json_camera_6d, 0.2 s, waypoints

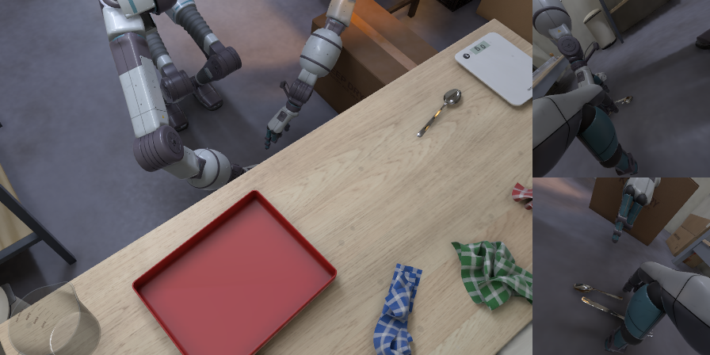R -51 30 1996, 0 50 87, 86 -44 26, 69, tips 22 -3 153, 22 118 156, 8 54 93. L 49 -179 2032, 1 50 87, 68 -64 36, 72, tips 21 3 153, 21 -124 154, 9 -54 93. Base. Camera 1790, 0 -50 -87
{"right": {"position": [-0.051, 0.030, 1.996], "rotation": [-0.511, -0.748, 0.424, 0.860, -0.442, 0.255], "gripper": 0.069, "thumb": [0.022, -0.003, 0.153], "index": [0.022, 0.118, 0.156], "middle": [0.008, 0.054, 0.093]}, "left": {"position": [0.049, -0.179, 2.032], "rotation": [-0.736, -0.585, 0.341, 0.677, -0.643, 0.359], "gripper": 0.072, "thumb": [0.021, 0.003, 0.153], "index": [0.021, -0.124, 0.154], "middle": [0.009, -0.054, 0.093]}, "base": [0.000, 0.000, 0.000]}

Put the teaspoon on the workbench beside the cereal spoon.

{"right": {"position": [-0.051, 0.031, 1.997], "rotation": [-0.511, -0.748, 0.424, 0.860, -0.442, 0.255], "gripper": 0.057, "thumb": [0.022, 0.008, 0.153], "index": [0.022, 0.113, 0.155], "middle": [0.008, 0.055, 0.093]}, "left": {"position": [0.048, -0.176, 2.031], "rotation": [-0.736, -0.584, 0.343, 0.677, -0.642, 0.360], "gripper": 0.057, "thumb": [0.021, -0.008, 0.153], "index": [0.021, -0.113, 0.155], "middle": [0.009, -0.054, 0.093]}, "base": [0.000, 0.000, 0.000]}
